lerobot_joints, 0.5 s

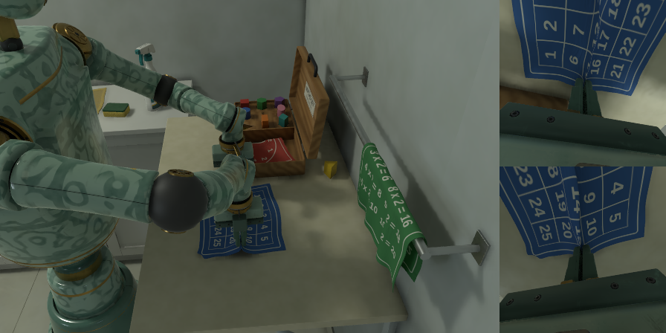R joints 90 18 -118 90 104 -71 3, 444 -75 40, 0 1 -100, 100 2 0, 3. L joints 48 31 -60 97 92 -118 4, 441 157 39, 0 -1 -100, -100 -2 0, 3. Torso joints 399. Base. Camera 437 -788 805, 4 80 -60, 100 -8 -4
{"right_j1.pos": 89.6, "right_j2.pos": 17.6, "right_j3.pos": -117.6, "right_j4.pos": 90.2, "right_j5.pos": 104.3, "right_j6.pos": -71.2, "right_j7.pos": 3.4, "right_grip.pos": 2, "left_j1.pos": 48.0, "left_j2.pos": 30.5, "left_j3.pos": -60.0, "left_j4.pos": 97.1, "left_j5.pos": 91.6, "left_j6.pos": -117.5, "left_j7.pos": 4.4, "left_grip.pos": 2, "t1.pos": 399.3, "forward.pos": 0.0, "left.pos": 0.0, "turn_left.pos": 0.0}

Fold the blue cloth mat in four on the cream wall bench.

{"right_j1.pos": 94.4, "right_j2.pos": 19.5, "right_j3.pos": -116.3, "right_j4.pos": 93.3, "right_j5.pos": 107.3, "right_j6.pos": -74.0, "right_j7.pos": 4.7, "right_grip.pos": 3, "left_j1.pos": 52.5, "left_j2.pos": 30.4, "left_j3.pos": -59.2, "left_j4.pos": 99.2, "left_j5.pos": 97.0, "left_j6.pos": -123.1, "left_j7.pos": 8.7, "left_grip.pos": 4, "t1.pos": 399.2, "forward.pos": 0.0, "left.pos": 0.0, "turn_left.pos": 0.0}
